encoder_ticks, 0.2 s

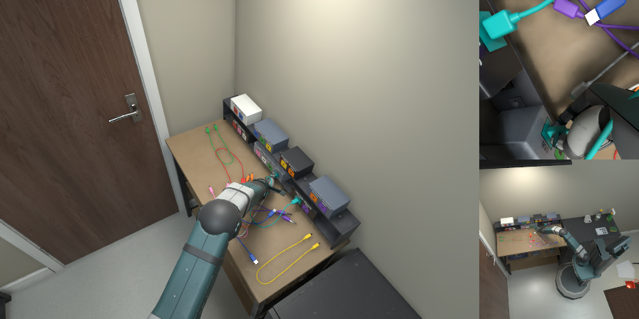R joints 55 61 78 -8 -171, 489 -643 64, 49 -87 -7, 7 12 -99, 0, tips 10 45 121, 16 63 127, 6 45 62. Torso joints 619. Base. Camera -15 -140 977, 55 -35 -76, -51 -86 3
2672,2739,2934,1960,104,0,10,45,121,16,63,127,6,45,62,619,0,0,2048

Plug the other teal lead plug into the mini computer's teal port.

2676,2742,2923,1957,101,0,18,62,114,21,30,113,6,45,62,619,0,0,2048
